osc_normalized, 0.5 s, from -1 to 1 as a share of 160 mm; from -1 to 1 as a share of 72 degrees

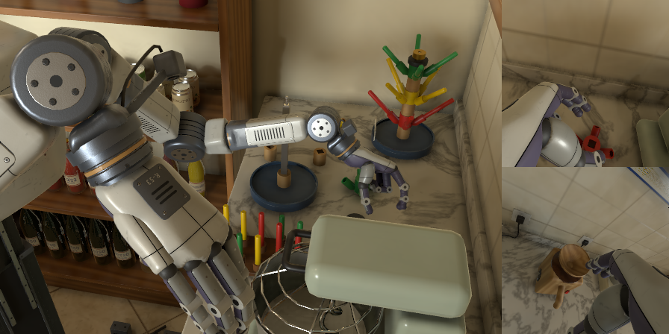R 619 -86 555, 0 0 -100, 100 0 0, 96, tips 15 -12 123, 21 106 124, 4 106 125, -13 107 122, -28 104 102. L 590 540 158, 50 -47 -73, -67 -74 2, 58, tips 15 -10 125, 24 -83 126, 6 -84 125, -10 -40 66, -21 -39 60. Base. Camera 859 -326 969, -45 63 -63, 82 58 -1

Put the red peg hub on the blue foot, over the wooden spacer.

[0.000, 0.000, 0.000, 0.000, 0.000, 0.000, -1.00, 0.000, 0.000, 0.000, 0.000, 0.000, 0.000, 0.000, 0.000, 0.000, 0.000, 0.000, 0.000, 0.000, 0.000, 0.000, 0.061, 0.055, -0.307, 0.030, 0.018, 0.009, -0.22, 0.000, 0.000, 0.000, 0.000, 0.000, 0.000, 0.000, 0.000, 0.000, 0.000, 0.000, 0.000, 0.000, 0.000, 0.000, 0.000, 0.000, 0.000]
